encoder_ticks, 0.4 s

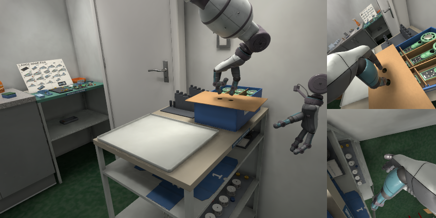R joints -17 13 -5 137 26 -97 142, 302 -120 789, 39 72 -58, -41 -42 -81, 119, tips 21 -14 152, 30 130 154, 6 130 155. L joints 119 21 -127 129 52 -81 136, 529 12 986, 0 1 -100, -94 -33 -1, 18, tips 21 -31 153, 22 -85 155, 9 -55 93. Torso joints 540. Base. Camera -59 763 1237, 78 -53 -33, -58 -81 -7
1853,2197,1987,3609,2346,948,3662,119,21,-14,152,30,130,154,6,130,155,3402,2285,603,3511,2637,1121,3591,18,21,-31,153,22,-85,155,9,-55,93,540,0,0,2048

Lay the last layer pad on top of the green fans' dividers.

1855,2196,1986,3610,2345,947,3662,119,21,-14,152,30,130,154,6,130,155,3394,2285,596,3518,2599,1119,3592,18,21,-32,153,22,-85,155,9,-55,93,539,0,0,2048
